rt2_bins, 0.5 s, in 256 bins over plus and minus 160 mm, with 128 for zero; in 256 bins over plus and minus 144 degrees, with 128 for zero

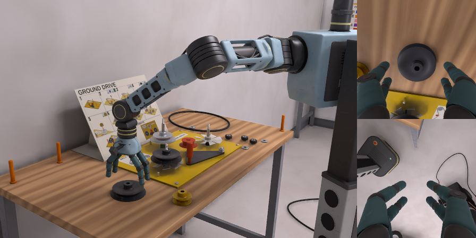R 365 -389 166, 0 0 -100, 76 -65 0, 39, tips 19 -28 131, 19 28 131, -19 28 131, -19 -28 131. L 202 675 66, 0 0 -100, 75 66 0, 106, tips 19 61 131, 19 -61 131, -19 -61 131, -19 61 131. Base. Camera -865 1004 608, 86 -41 -30, -42 -91 2

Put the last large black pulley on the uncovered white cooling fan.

0 128 128 128 128 128 128 165 128 128 128 128 128 128 128 128 128 128 128 128 127 128 102 128 128 128 14 128 128 128 128 128 128 128 128 128 128 128 128 128 128 128
